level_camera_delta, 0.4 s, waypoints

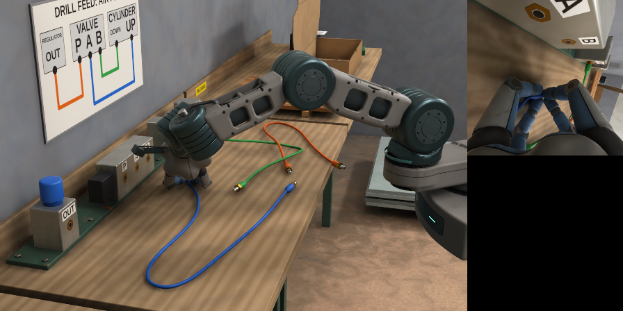R -105 561 1394, -1 66 75, 71 -53 47, 9, tips 0 -19 155, 9 0 150, 0 9 150, -18 0 155. Base. Camera 1445, 0 35 94, 100 1 0

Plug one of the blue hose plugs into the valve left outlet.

R500502500500500500491t500527482i471500476m500471476r540500468 B500500500
